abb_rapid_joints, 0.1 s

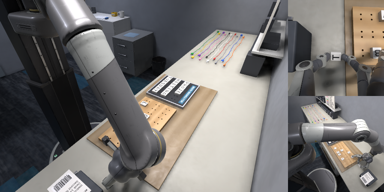R joints 32 87 10 55 -39 76 -117, 533 -268 811, -42 11 -90, 21 98 2, 32, tips 0 -29 176, 30 125 157, 0 26 178, -30 125 157. Torso joints 977. Camera 755 -492 1373, -36 71 -60, 90 44 -2
MoveAbsJ [31.8,87.1,9.8,55.4,-39.2,76.1,-117.3], vmax, fine, tool0;
g_MoveTo 31.6;
Set_thumb [0.0,-28.6,175.9];
Set_index [30.3,124.9,156.6];
Set_middle [0.0,26.2,178.4];
Set_ring [-30.3,124.5,156.9];
Set_torso [977.4];

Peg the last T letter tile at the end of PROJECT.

g_MoveTo 15.5;
Set_thumb [0.0,-26.7,175.9];
Set_index [30.3,123.9,157.6];
Set_middle [0.0,22.1,177.5];
Set_ring [-30.3,123.5,157.8];
